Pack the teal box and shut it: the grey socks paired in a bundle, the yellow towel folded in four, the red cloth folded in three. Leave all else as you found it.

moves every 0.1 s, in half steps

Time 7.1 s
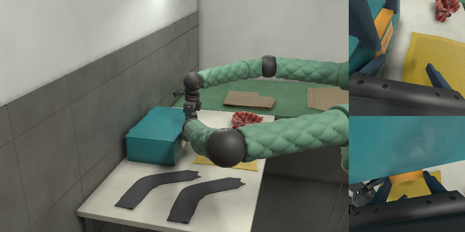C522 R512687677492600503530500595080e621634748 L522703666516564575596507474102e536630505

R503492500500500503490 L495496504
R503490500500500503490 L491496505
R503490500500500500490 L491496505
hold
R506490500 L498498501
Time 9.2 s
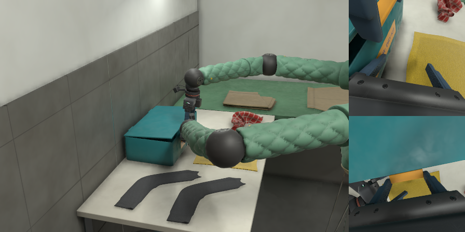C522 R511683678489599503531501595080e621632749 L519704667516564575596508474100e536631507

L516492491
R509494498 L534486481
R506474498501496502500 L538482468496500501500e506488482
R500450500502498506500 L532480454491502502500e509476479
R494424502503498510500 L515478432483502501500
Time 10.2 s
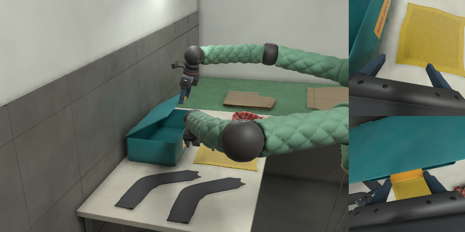C522 R504653680476597507530500595080e621617748 L522695634515583554596502471102e545615486

R446414520506498516500 L453480411470500505500e511478485
R437418522506500516500 L443482415471500506500e508480491
R433428523505500515500 L435484421474500506500e501488502
R426434524505500515500 L428484425475500508497e500484506
R420442526504500517500 L426488426475502508500
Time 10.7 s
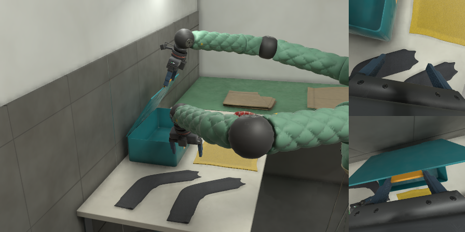C522 R486634686465593511530500595080e615607739 L505691611510594532595500470102e549610481

R416448527504500517500 L424488426475502508492
R414458529505500515500 L425496427478500508500e492494515
R416468527505500515500 L425502430480502507492e490492519
R418480528505502515500 L423508432484504506500e487502522
R426488527503502513500 L424514433488504505489e487510519
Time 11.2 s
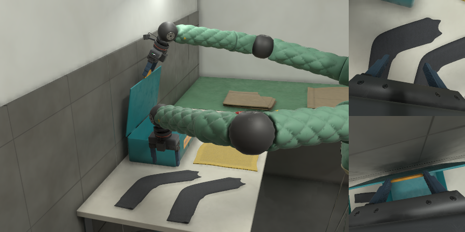C522 R462625693454587514529500596080e606603725 L484692592505599513595500468086e550608481

R439494524503500510500 L424522433488504505500e486514520
R456498516501500507504 L425526437491506505489e481518527
R478498511 L423526437493506504500e479518531
R497498505500502503510 L423526434493506504489e479520531
R505496503500502503509 L425526437491504505500e477520535
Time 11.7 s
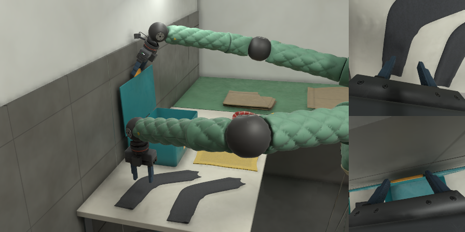C522 R451625696450585516530500595090e601604716 L462700573503600505593500463053e548611483

R506494500500500503512 L429524442493504504495e476522539
L445520455494504502500e477522538
R503494500500500500500 L461512467495504504500e480518533
L482504482
R506494500
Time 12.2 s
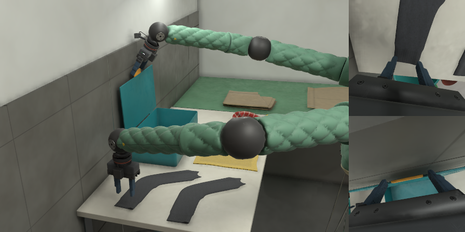C522 R451624696449585516530500595102e602603716 L448705562500600500592500460048e546613486

hold
hold
hold
hold
hold
hold
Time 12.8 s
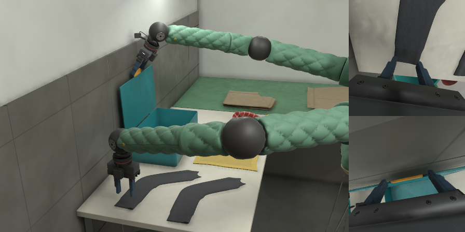C522 R451624696449585516530500595102e602603716 L448705562500600500592500460048e546613486

hold
hold
R516476497
R531460490
R546474468499496493500
R557500446498494486500
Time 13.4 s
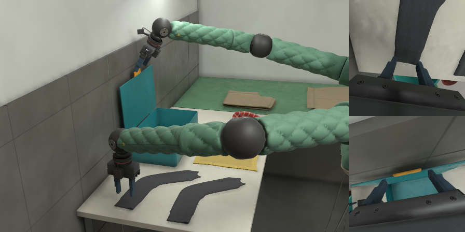C522 R457619693451586515529500596102e604601720 L448705562500600500592500460048e546613486

R558522435497494481500
R555538429497492479500
R554546428497490479500
R554546428497490479500
R557546428497492479500
